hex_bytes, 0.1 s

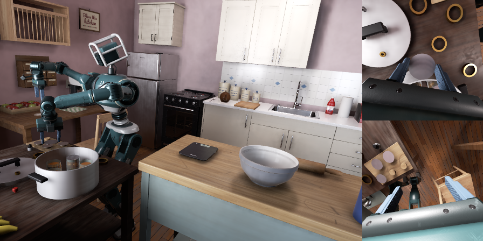R -950 346 1582, 1 100 1, -73 0 68, 100. L -630 464 1112, -14 96 23, 84 -1 54, 59. Base. Camera 633, 2 27 96, 100 -8 0

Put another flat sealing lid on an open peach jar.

80080080080080080017F6CC7F376E81680B7A1897800800800
